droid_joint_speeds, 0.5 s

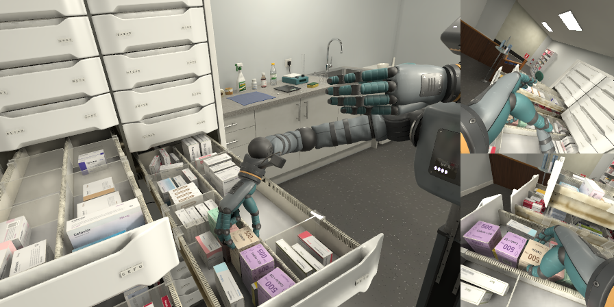R joints 68 48 -53 82 -111 62 -145, 593 -199 96, 6 38 -92, 100 -3 5, 53, tips 15 13 124, 24 81 125, 6 80 125, -9 40 60, -21 39 54. L joints 87 13 -38 124 37 -87 126, 397 -95 443, 26 -95 -15, -96 -24 -15, 96, tips 15 12 123, 21 -106 124, 4 -106 125, -13 -107 122, -28 -104 102. Torso joints 785. Camera 817 248 561, -39 -81 -43, -88 47 -10

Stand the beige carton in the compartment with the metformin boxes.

[0.35, -0.02, 0.06, -0.02, 0.11, 0.36, 0.03, 0.61, 0.000, 0.000, 0.000, 0.000, 0.000, 0.000, 0.000, 0.000, 0.000, 0.000, 0.002, -0.003, -0.001, 0.002, -0.003, 0.00, 0.00, 0.00, 0.00, 0.00, 0.00, 0.00, 0.00, 0.000, 0.000, 0.000, 0.000, 0.000, 0.000, 0.000, 0.000, 0.000, 0.000, 0.000, 0.000, 0.000, 0.000, 0.000, 0.000]
